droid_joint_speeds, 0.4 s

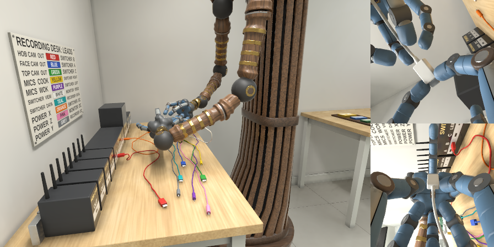R joints -72 -39 16 106 -113 -20 -6, 452 -5 174, 77 62 -15, -54 50 -68, 37, tips 0 -28 179, 29 0 179, 0 28 179, -29 0 179. L joints -6 2 15 67 90 -99 -102, 506 20 162, 1 -100 7, -15 -7 -99, 16, tips 0 17 162, 123 0 174, 0 -18 162, -116 0 177. Torso joints 599. Base. Camera 535 1170 436, -14 -96 -25, -99 15 -3

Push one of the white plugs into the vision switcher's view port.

[-0.39, 0.00, 0.30, -0.12, -0.27, 0.08, 0.46, 0.83, 0.000, 0.005, -0.003, -0.008, 0.000, -0.004, 0.001, -0.009, -0.003, 0.008, 0.000, -0.003, 0.00, 0.00, 0.00, 0.00, 0.00, 0.00, 0.00, 0.99, 0.000, 0.000, 0.000, 0.000, 0.000, 0.000, 0.000, 0.000, 0.000, 0.000, 0.000, 0.000, 0.000, 0.000, 0.000, 0.000]
